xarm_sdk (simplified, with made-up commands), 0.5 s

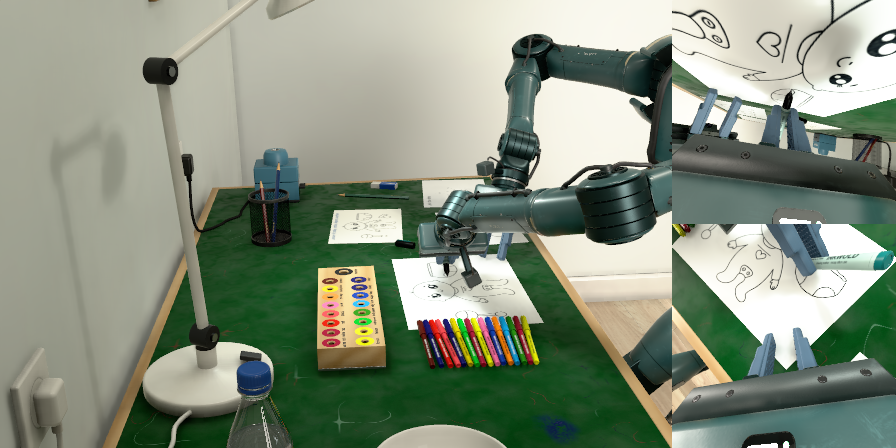R 411 -74 16, 28 50 -82, 86 -50 0, 26. L 502 -22 29, 5 -77 -64, 100 6 0, 10. Base. Camera 624 1404 594, 5 -94 -33, -100 -3 -4
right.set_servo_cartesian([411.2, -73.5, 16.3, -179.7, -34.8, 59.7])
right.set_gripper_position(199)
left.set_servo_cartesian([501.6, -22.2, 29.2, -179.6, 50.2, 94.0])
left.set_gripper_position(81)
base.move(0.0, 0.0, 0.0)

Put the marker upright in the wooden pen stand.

right.set_servo_cartesian([411.8, -87.0, 14.4, -179.5, -34.5, 59.5])
left.set_servo_cartesian([516.5, -12.0, 79.3, -205.6, 45.9, 69.6])
left.set_gripper_position(0)
base.move(0.0, -0.1, 0.0)
